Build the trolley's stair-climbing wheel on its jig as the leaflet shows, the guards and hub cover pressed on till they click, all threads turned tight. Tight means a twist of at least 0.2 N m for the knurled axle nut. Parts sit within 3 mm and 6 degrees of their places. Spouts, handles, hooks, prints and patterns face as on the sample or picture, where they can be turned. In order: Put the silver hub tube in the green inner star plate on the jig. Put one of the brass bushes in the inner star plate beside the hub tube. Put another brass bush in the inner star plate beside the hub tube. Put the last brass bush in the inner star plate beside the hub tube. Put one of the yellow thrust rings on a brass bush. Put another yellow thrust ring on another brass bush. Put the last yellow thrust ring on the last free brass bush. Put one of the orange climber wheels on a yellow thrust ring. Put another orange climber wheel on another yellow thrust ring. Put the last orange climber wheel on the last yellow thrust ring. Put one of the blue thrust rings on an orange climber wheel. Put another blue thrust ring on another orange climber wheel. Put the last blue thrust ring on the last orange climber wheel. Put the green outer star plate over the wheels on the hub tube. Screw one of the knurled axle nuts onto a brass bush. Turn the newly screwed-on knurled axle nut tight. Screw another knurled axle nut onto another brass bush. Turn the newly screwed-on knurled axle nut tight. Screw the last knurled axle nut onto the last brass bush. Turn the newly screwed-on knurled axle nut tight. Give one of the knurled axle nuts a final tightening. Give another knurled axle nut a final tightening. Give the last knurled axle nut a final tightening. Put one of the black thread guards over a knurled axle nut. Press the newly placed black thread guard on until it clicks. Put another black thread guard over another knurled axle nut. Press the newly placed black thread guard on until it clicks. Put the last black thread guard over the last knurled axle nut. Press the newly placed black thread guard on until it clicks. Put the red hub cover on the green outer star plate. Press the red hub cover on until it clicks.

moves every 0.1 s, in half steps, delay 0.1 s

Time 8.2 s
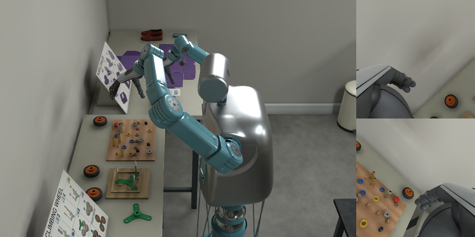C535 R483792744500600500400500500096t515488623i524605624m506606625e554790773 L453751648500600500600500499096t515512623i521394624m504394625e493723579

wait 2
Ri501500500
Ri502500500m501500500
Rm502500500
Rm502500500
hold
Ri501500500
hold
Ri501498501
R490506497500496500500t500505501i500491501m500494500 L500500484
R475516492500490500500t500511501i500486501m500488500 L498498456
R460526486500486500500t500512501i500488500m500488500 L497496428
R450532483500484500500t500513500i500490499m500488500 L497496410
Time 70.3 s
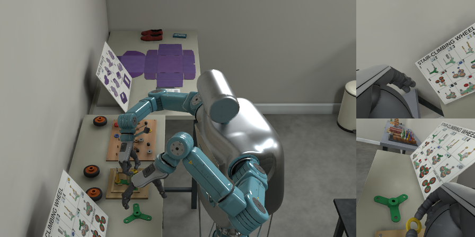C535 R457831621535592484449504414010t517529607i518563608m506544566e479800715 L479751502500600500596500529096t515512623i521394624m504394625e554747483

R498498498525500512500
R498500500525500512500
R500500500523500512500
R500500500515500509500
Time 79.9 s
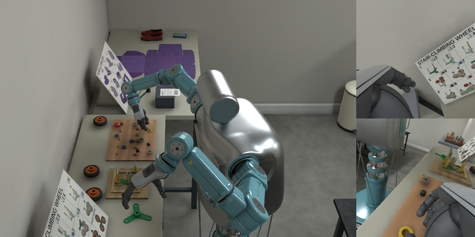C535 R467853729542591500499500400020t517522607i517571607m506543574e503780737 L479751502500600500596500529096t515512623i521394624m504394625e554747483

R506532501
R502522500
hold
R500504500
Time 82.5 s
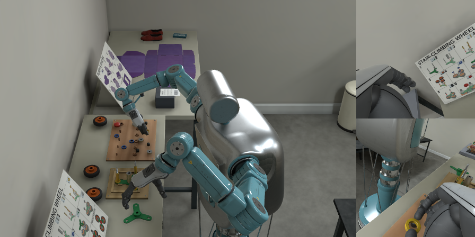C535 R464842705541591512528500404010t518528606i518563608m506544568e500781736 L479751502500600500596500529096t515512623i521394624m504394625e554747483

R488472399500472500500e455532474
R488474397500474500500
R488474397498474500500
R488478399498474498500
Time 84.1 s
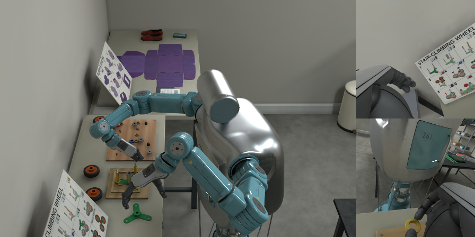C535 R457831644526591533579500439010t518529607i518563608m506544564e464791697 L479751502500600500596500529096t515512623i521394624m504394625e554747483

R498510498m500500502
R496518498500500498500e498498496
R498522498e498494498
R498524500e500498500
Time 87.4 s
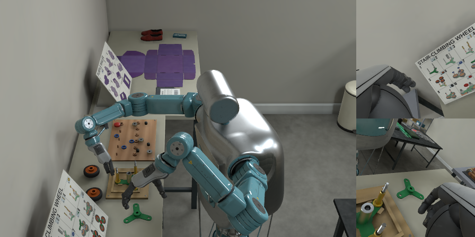C535 R426831621513599506544499410032t516514609i516579609m506543574e458788682 L479751502500600500596500529096t515512623i521394624m504394625e554747483

R439526454494528521500
R457530468496526518500
R476522484497516512500
R491510495
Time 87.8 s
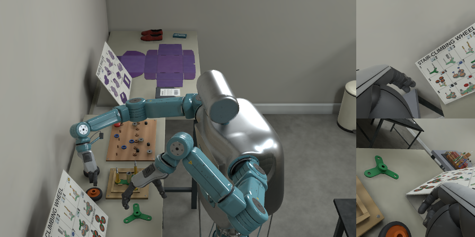C535 R414836612501600501526500404032t515514609i516579609m506544574e458790679 L479751502500600500596500529096t515512623i521394624m504394625e554747483

hold
hold
hold
Rt501498503i500503505m500500504
Rt502492511i502511513m499504522
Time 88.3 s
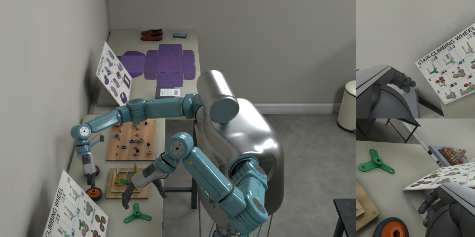C535 R413837612500600500525500403033t516514609i516580610m506543575e458790679 L479751502500600500596500529096t515512623i521394624m504394625e554747483

Rt503483515i502520515m498525543
Rt498479511i504521509m499549544
Rt499483504i506511503m500558528
Rt498490500i506505500m502538509
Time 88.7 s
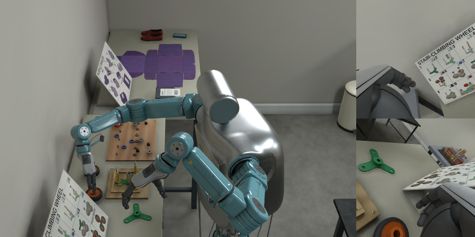C535 R413837612500600500526500403087t516493624i519604624m505586624e458790679 L479751502500600500596500529096t515512623i521394624m504394625e554747483

Rt499495499i504502500m502521501
hold
hold
Rm500501500
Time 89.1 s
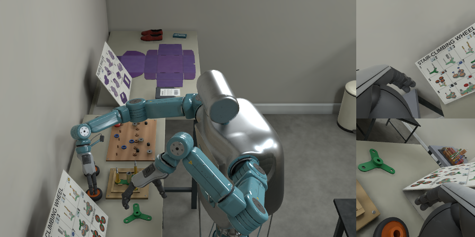C535 R413837612500600500526500403096t515488623i523606624m507606625e458790679 L479751502500600500596500529096t515512623i521394624m504394625e554747483

R500504500t500507501i500494501m500496500
R500524500t500509501i500492501m500491500
R502544500t500509501m500495500e504514498
R502550500i501496500m500495500e504516498
R500544500t500503500i500499500m500499500e504516496
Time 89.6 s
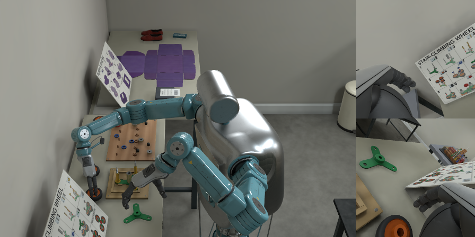C535 R413843612500600500526500403087t515497624i523598625m506600625e459792678 L479751502500600500596500529096t515512623i521394624m504394625e554747483

R500538498t500507501i500497501m500496500
R500532498t500499500i500499500
R500526500t500498500m500498500
R500516500
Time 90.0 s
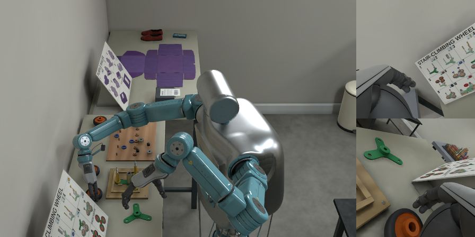C535 R413851612500600500526500403080t515500625i524595626m506596625e459796677 L479751502500600500596500529096t515512623i521394624m504394625e554747483

R500508500
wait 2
Rm500499500
Rt500505500i500495500m500495500
hold
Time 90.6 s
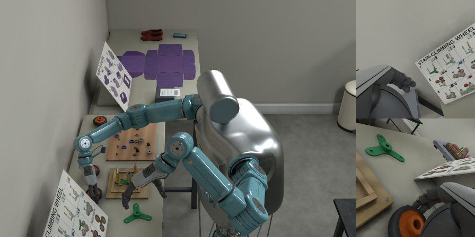C535 R413852612500600500526500403082t515498624i524595625m506596625e459796677 L479751502500600500596500529096t515512623i521394624m504394625e554747483

Ri500495500m500495500
Rt500504500i500495500m500495500
Rt500504500i500495500m500495500
Rt500504500i500495500m500495500
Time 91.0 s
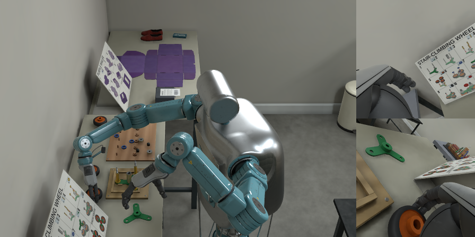C535 R413852612500600500526500403070t515504624i524589625m506589625e459796677 L479751502500600500596500529096t515512623i521394624m504394625e554747483

Rt500499500i500501500m500499500
Rt500510500i500495500m500496499
Rt501521499i499491500m500491499
Rt502529497i499486499m500488498
R500492500m500488498
R500478500t502528497i499484499m500486498
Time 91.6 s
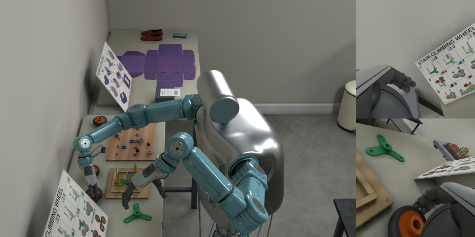C535 R413852612500600500526500403065t515506624i524587625m506587625e459796677 L479751502500600500596500529096t515512623i521394624m504394625e554747483

R502458502
R509442507500496500500
R518430518500494500500
R533422529500492500500
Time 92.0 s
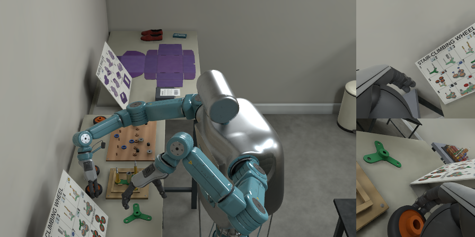C535 R414843613500600500527500404065t515506625i524587625m506586625e459792681 L479751502500600500596500529096t515512623i521394624m504394625e554747483

R546424542500492500500e513466569
R557434551500492498500
R564446556500494498500
R566458558500494498500
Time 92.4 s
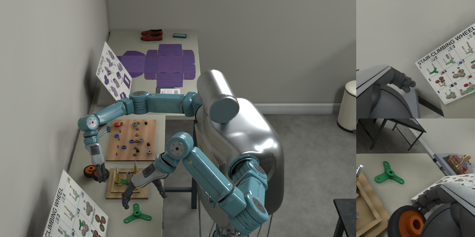C535 R425827622499600500532500405065t515506625i524587625m506586625e463786697 L479751502500600500596500529096t515512623i521394624m504394625e554747483

R557474553500492498500
R548492542500492498500
R531502525500494498500
R513502511
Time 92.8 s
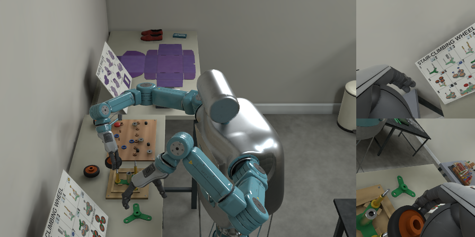C535 R436823632500600500537500407065t515506625i524587625m506586625e469785708 L479751502500600500596500529096t515512623i521394624m504394625e554747483

hold
hold
R500502500
R498512500
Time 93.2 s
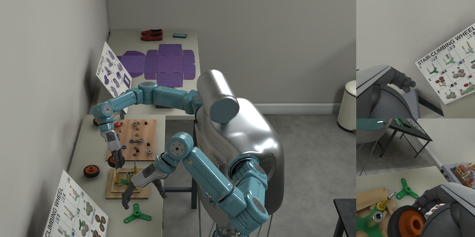C535 R437823633500600500538500407065t515506625i524587625m506586625e469785708 L479751502500600500596500529096t515512623i521394624m504394625e554747483

R498522498
R498526498
R498526500
R500528500e502504502
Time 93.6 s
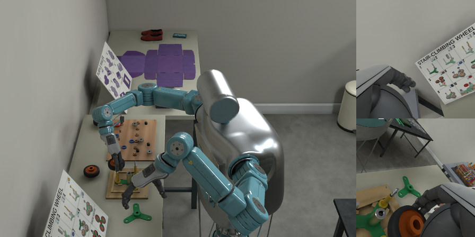C535 R437828632500600500538500407065t515506625i524587625m506586625e469787708 L479751502500600500596500529096t515512623i521394624m504394625e554747483

R500532500
R500532500
R500530500
R500528500
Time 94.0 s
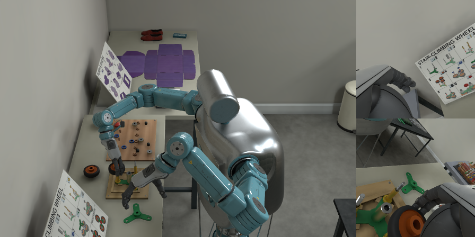C535 R437834632500600500538500407065t515506625i524587625m506586625e469788708 L479751502500600500596500529096t515512623i521394624m504394625e554747483

R500530500
R500536500
R500542500
R500540500
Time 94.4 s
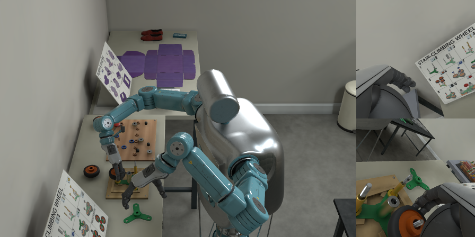C535 R437843632500600500538500407065t515506625i524587625m506586625e470792707 L479751502500600500596500529096t515512623i521394624m504394625e554747483

R502530500
R500516500
hold
R500500500
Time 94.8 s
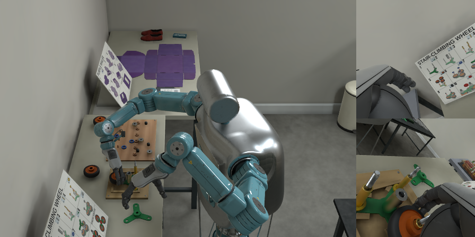C535 R437847632500600500538500407065t515506625i524587625m506586625e470794707 L479751502500600500596500529096t515512623i521394624m504394625e554747483

hold
Rt501521499i499489500m500490499
Rt500507500i500496500m500496500
Rt500499500i500501500m500501500
Rt500499500i500501500m500501500
R498498500t500499500i500502500m500502500
R496482502500504500500t500498500i500502500m500502500
R488462505500510500500t500495500i500506500m500506500
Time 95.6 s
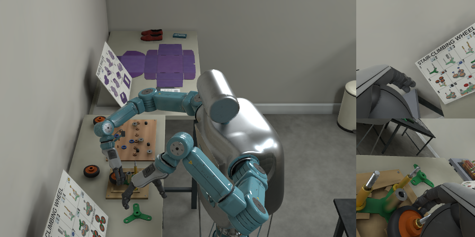C535 R436846633500600500537500407071t515503624i524589625m506589625e470793707 L479751502500600500596500529096t515512623i521394624m504394625e554747483

R465458517500516500500t500494500i500507500m500507500
R441466530500522500500e496478502
R421480540500524500500t500498500i499502500e491482495
R414492544500524500500
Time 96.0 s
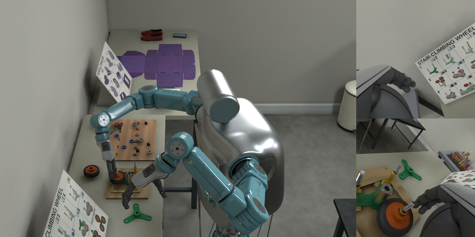C535 R425838638500600500523500403083t515497624i524596625m507595625e469789708 L479751502500600500596500529096t515512623i521394624m504394625e554747483

R414502544500522500500
R420508542500522502500
R433516534500524502500
R450520527502522502500
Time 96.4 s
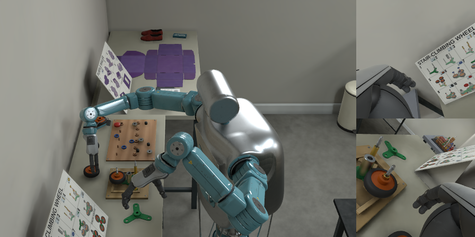C535 R408840647500600499506499400083t515497624i524596625m507596625e466790703 L479751502500600500596500529096t515512623i521394624m504394625e554747483

R473514515502514502500
hold
hold
R502500500500500500500
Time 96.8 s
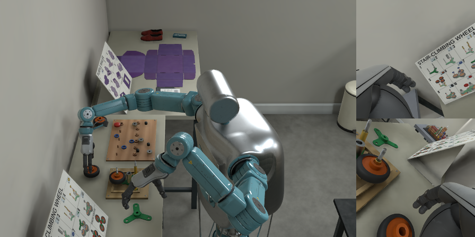C535 R405842649500600500500500400083t515497624i524596625m507596625e466790702 L479751502500600500596500529096t515512623i521394624m504394625e554747483

R500504500
R500520498
R500536498
R502540498
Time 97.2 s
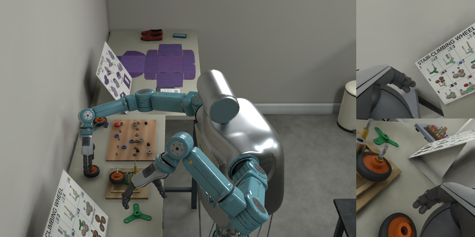C535 R405845649500600500499500400083t515497624i524596625m507596625e466791701 L479751502500600500596500529096t515512623i521394624m504394625e554747483

R502536500
R500528500
R498518500
R500510500
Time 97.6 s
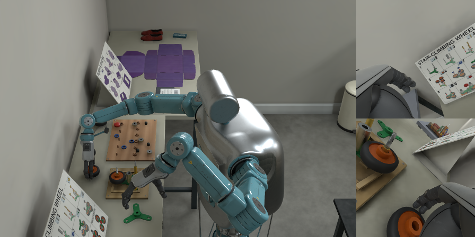C535 R405852649500600500500500400083t515497624i524596625m507596625e466795700 L479751502500600500596500529096t515512623i521394624m504394625e554747483

hold
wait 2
Rt500505500i500495500m500495500
hold
Ri500495500m500495500
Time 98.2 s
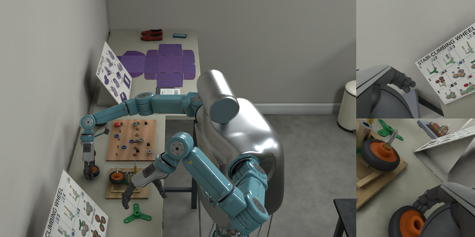C535 R405852649500600500500500400078t515500625i523593625m506593625e466795700 L479751502500600500596500529096t515512623i521394624m504394625e554747483

Rt500504500i500495500m500495500
Rt500504500i500495500m500495500
Rt500504500i500495500m500495500
Rt500501500i500499500m500499500
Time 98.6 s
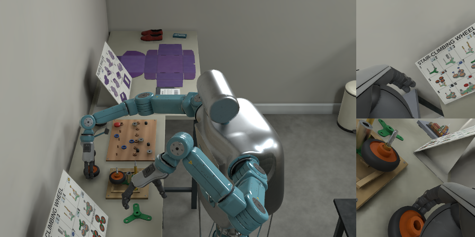C535 R405852649500600500500500400070t515504624i523588625m506588625e466795700 L479751502500600500596500529096t515512623i521394624m504394625e554747483

Rt500510500i500496500m500496499
Rt501521499i500491500m500491499
Rt501529498i499487500m500487498
R500490500
R500476500t501528497i499485499m500485498
R506456499500496500500e499476512
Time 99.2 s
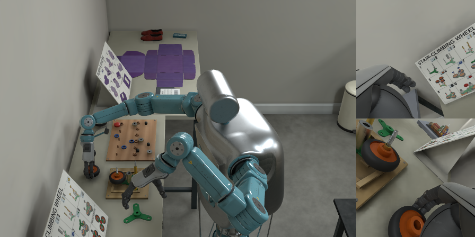C535 R405851649500600500500500400065t515506625i524587626m507587625e466794700 L479751502500600500596500529096t515512623i521394624m504394625e554747483

R518438498500488500500e502468518
R540428496500484500500
R564428494500484500500
R584434492500482498500
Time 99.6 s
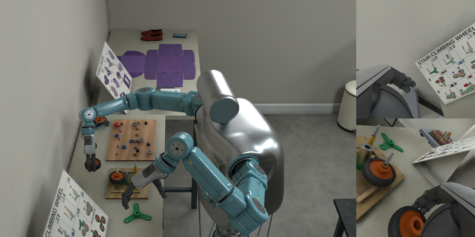C535 R411838648500600500508500400065t515506625i524586625m507587625e469788707 L479751502500600500596500529096t515512623i521394624m504394625e554747483

R594442491500482498500
R602452490500482498500
R606462490498482498500
R606470490498482498500e536482543
